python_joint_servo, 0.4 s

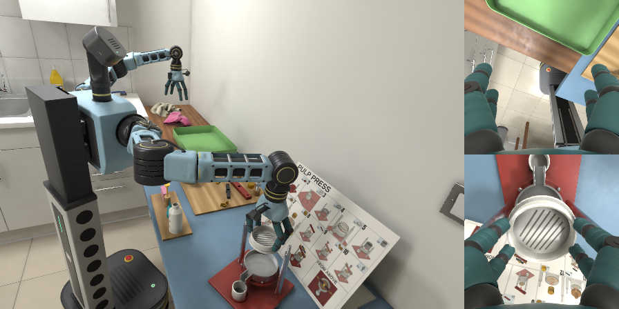R joints 70 125 -75 84 -77 90 53, 164 -689 986, 1 2 -100, 5 100 2, 71, tips 19 -44 131, 19 44 131, -19 44 131, -19 -43 131. L joints 120 32 -101 69 -68 104 -53, 536 198 1132, 0 0 -100, 0 -100 0, 112, tips 19 66 131, 19 -66 131, -19 -66 131, -19 66 131. Torso joints 660. Base. Camera -354 -947 1508, 70 56 -45, 66 -75 10
right.servo_j([1.215, 2.186, -1.303, 1.463, -1.349, 1.573, 0.929])
right.gripper.move(0.071)
right.move_thumb(0.019, -0.044, 0.131)
right.move_index(0.019, 0.044, 0.131)
right.move_middle(-0.019, 0.044, 0.131)
right.move_ring(-0.019, -0.043, 0.131)
left.servo_j([2.097, 0.555, -1.760, 1.202, -1.186, 1.818, -0.918])
left.gripper.move(0.112)
left.move_thumb(0.019, 0.066, 0.131)
left.move_index(0.019, -0.066, 0.131)
left.move_middle(-0.019, -0.066, 0.131)
left.move_ring(-0.019, 0.066, 0.131)
torso.move(0.660)
base.move(0.000, 0.000, 0.000)

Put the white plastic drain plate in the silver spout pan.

right.servo_j([1.262, 2.162, -1.530, 1.486, -1.370, 1.371, 0.932])
right.gripper.move(0.057)
right.move_thumb(0.019, -0.031, 0.131)
right.move_index(0.019, 0.023, 0.129)
right.move_middle(-0.019, 0.022, 0.129)
right.move_ring(-0.019, -0.021, 0.129)
